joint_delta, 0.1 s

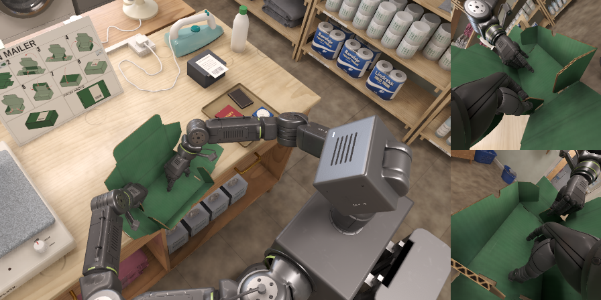R joints 55 20 -69 75 82 -61 -47, 520 12 874, 1 0 -100, 2 100 0, 48, tips 13 -1 104, 12 82 105, 5 36 62, -8 34 56, -18 33 50. L joints 68 49 -86 89 100 -46 -53, 537 164 908, 13 2 -99, -17 98 0, 0, tips 12 -36 104, 14 -45 105, 5 -38 53, -8 -35 48, -18 -35 43. Torso joints 777. Base. Camera 80 405 1945, 32 -46 -83, -74 -66 9

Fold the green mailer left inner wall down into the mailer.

R499504503503503499500502t502498500i500501500m500500500r500500500l500500500 L490516490536460536520500t505475487i505524487m500500500r500500500l500500500 B500500500
